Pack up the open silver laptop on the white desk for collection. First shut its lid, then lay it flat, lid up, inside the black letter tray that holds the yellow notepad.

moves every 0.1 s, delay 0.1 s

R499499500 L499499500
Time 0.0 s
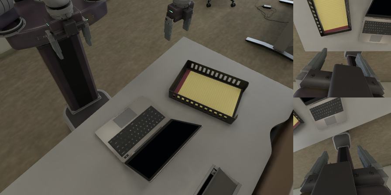C554 R442613379500600500422499438094e393512403 L533631425499600500422500437094e487527450

L499499499
L501500492497500499500
R498500501 L505501480493499497500
L509501466490498496500
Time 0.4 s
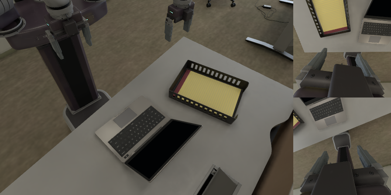C554 R442613379500600500422499438094e393513403 L533632423500600497422498437094e487528450

L514500453486497494500
L519499441482496492500
L523496432479494490500
L526492426477492488500
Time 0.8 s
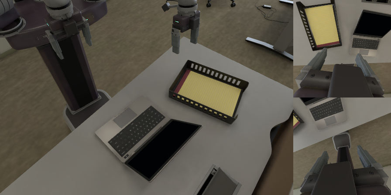C554 R442613379500600500422499438094e393513403 L540632401510597477425492434094e489531445

L529488424476490486500
R498499500 L531485425476486485500
L532483430477483485500e500522473
L530484439479479486500e499524472
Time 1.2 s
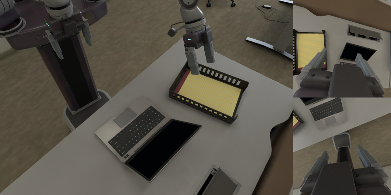C554 R442613379500600499422499438094e393512403 L552629374530583454433484428094e491539436

L526488450482476488500e495526470
L519495462486474491500e493528470
L511504474491472495500e491530469
L502514487494470500500e490531471
